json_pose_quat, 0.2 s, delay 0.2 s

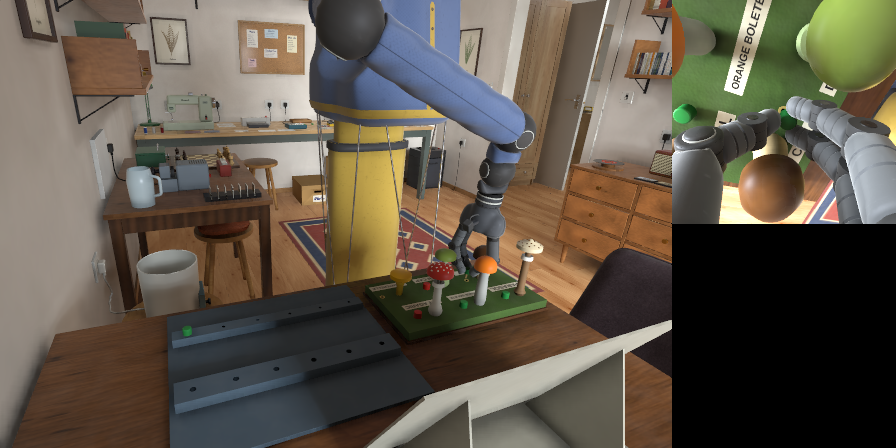R 577 -44 821, -11 -2 -99, -94 -31 11, 4, tips 0 -14 176, 15 12 178, -15 13 178. Base. Camera 1310 -721 1293, -86 35 -36, 37 93 3
{"arm": {"position": [0.577, -0.044, 0.821], "rotation": [0.043, 0.809, -0.584, -0.038], "gripper": 0.004, "thumb": [0.000, -0.014, 0.176], "index": [0.015, 0.012, 0.178], "middle": [-0.015, 0.013, 0.178]}, "base": [0.000, 0.000, 0.000]}

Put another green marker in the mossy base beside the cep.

{"arm": {"position": [0.578, -0.041, 0.818], "gripper": 0.000, "thumb": [0.000, -0.007, 0.174], "index": [0.015, 0.008, 0.176], "middle": [-0.015, 0.005, 0.175]}}
